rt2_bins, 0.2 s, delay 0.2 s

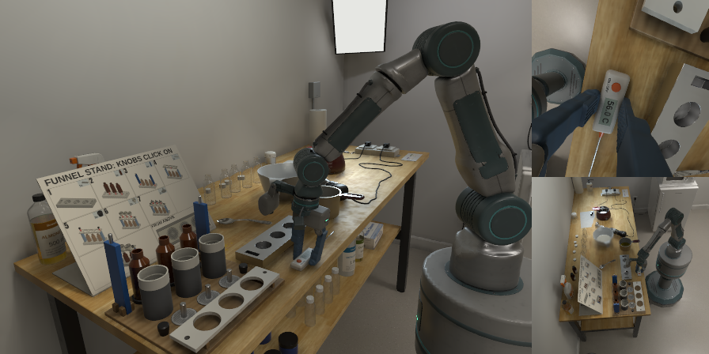R 448 212 17, 13 -2 -99, 99 -6 14, 33. Base. Camera 85 952 484, 50 -81 -29, -86 -52 -4

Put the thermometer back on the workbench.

0 130 128 128 127 128 128 117 128 128 128
